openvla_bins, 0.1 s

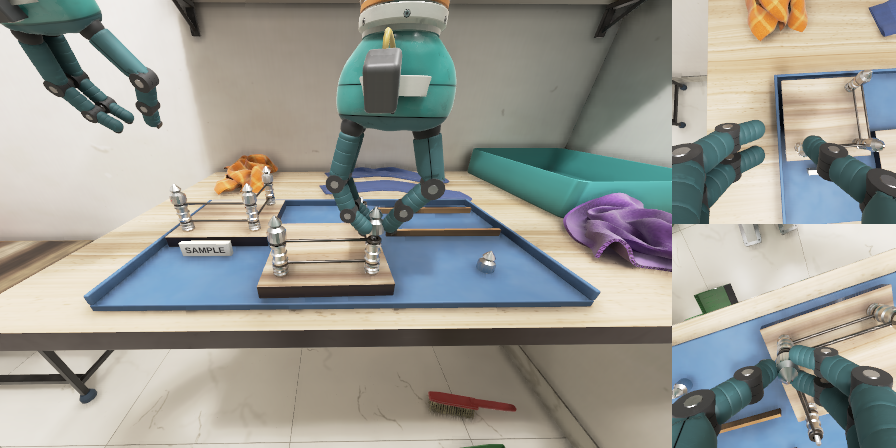R 44 -6 235, -1 87 49, -97 -14 21, 8, tips 0 -13 145, 12 12 146, -12 13 147. L -265 -141 293, 5 58 81, 99 5 -9, 29, tips 0 24 145, 12 -23 147, -12 -23 147. Base. Head -1 28. Camera 202, 0 -89 -46

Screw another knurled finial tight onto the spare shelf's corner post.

128 129 129 128 128 128 0 128 128 128 128 128 128 128 128 128 128 128 128 128 128 128 59 128 128 128 128 128 128 128 128 128 128 128 128 128 128
